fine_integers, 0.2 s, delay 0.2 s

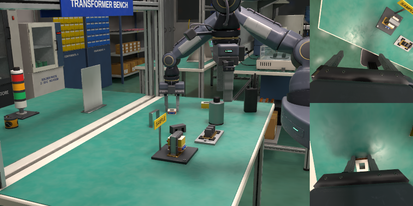R 568 -401 14, 0 0 -100, -100 4 0, 37. L 438 264 238, 0 0 -100, 0 -100 0, 110. Base. Camera 569 1132 429, 5 -97 -24, -100 -4 -2
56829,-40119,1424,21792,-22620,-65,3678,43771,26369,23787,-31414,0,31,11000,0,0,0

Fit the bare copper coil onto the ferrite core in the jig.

56821,-40040,2628,21798,-22617,-79,2900,43770,26379,23783,-31417,0,15,11000,-13,-12,0
